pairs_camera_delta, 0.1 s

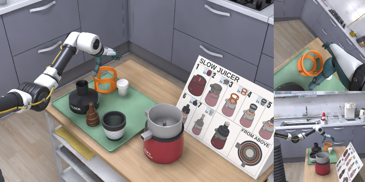R -147 -106 1634, 2 77 64, 50 -56 66, 96, tips 16 -30 112, 21 123 113, 4 124 114, -13 125 110, -29 120 89. Base. Camera 1049, 0 -78 -62

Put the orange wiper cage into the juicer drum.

position x=-5 y=+9 z=+17 rotation rx=-0.1 ry=-0.5 rz=-0.1 thumb thumb_x=+0 thumb_y=+0 thumb_z=+0 middle middle_x=+0 middle_y=+0 middle_z=+0 ring ring_x=+0 ring_y=+0 ring_z=+0 little little_x=-1 little_y=+0 little_z=+0 | base forward=+0 left=+0 turn_left=+0.0
